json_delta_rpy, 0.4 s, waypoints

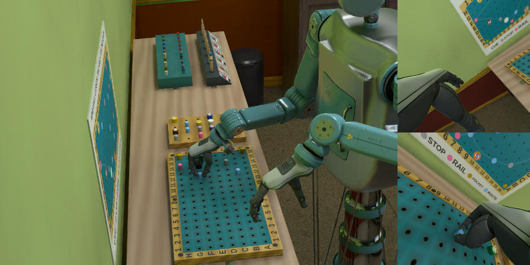R 463 -265 43, 6 -2 -100, 91 -42 6, 4, tips 15 33 125, 15 60 126, 7 44 64. L 416 344 328, 0 0 -100, -100 0 0, 96, tips 15 12 123, 21 -106 124, 4 -106 125. Base. Camera 815 1382 1189, -18 -84 -51, -97 25 -6

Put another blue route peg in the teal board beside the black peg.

{"right": {"position": {"x": -0.1, "y": -1.7, "z": 13.3}, "grip": 0.11, "thumb": {"thumb_x": 0.0, "thumb_y": -6.1, "thumb_z": 0.0}, "index": {"index_x": -0.9, "index_y": 6.5, "index_z": 0.0}, "middle": {"middle_x": 0.0, "middle_y": -0.8, "middle_z": 1.4}}, "left": {"position": {"x": 0.0, "y": -0.1, "z": 0.2}}, "base": {"forward": -0.1, "left": -0.1, "turn_left": 0.0}}
